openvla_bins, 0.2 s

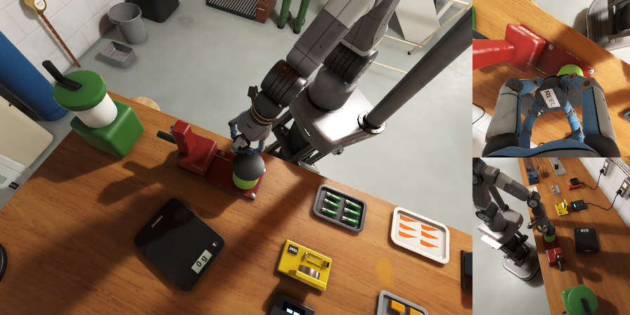R 14 -40 618, -33 42 85, 73 68 -6, 42, tips 0 -26 123, 28 0 123, 0 30 123, -28 0 122. Camera 721, 5 -42 -90

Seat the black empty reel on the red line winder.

96 117 142 128 128 127 55 128 128 128 128 128 128 128 128 128 128 128 128
